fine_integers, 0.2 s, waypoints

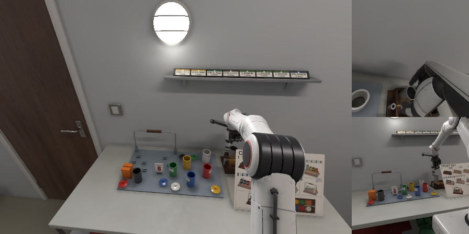R 811 -117 158, -1 -2 -100, 88 -48 0, 37, tips 21 27 176, 21 107 178, 9 62 105, -14 57 94, -30 55 84. Base. Camera 33 164 785, 87 7 -49, 8 -100 0
81133,-11699,15834,26907,16039,-343,3665,2117,2654,17629,2126,10716,17818,906,6181,10506,-1431,5733,9352,-3006,5533,8430,0,0,0

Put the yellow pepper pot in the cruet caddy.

80581,-9515,15834,25589,18117,-162,3564,2011,2607,17634,2123,10703,17815,905,6189,10525,-1446,5720,9350,-2955,5525,8435,18,-8,4
